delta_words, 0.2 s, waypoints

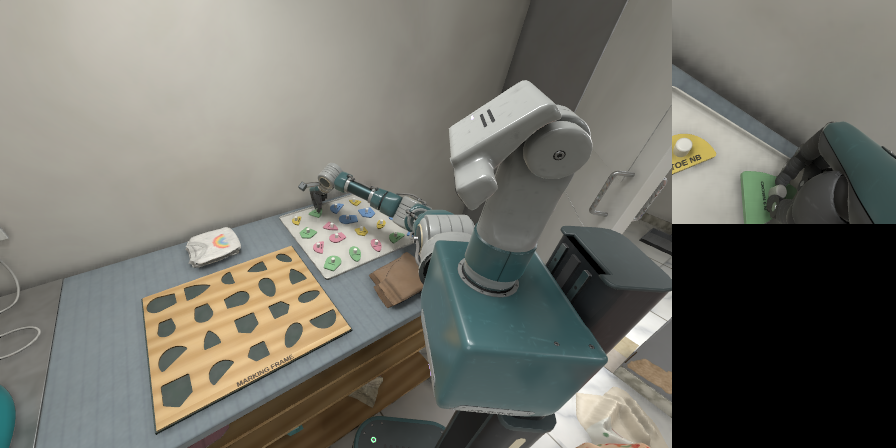R -66 701 1048, 3 100 0, -44 2 90, 0, tips 15 37 124, 16 60 125, 6 43 72, -10 40 64, -21 39 57. Base. Camera 735, 1 60 80, 100 -2 0

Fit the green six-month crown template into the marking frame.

R left 2 up 26 near 21 ccw 5t500510498i501491498m500500497r500500497l500500498 B500500500
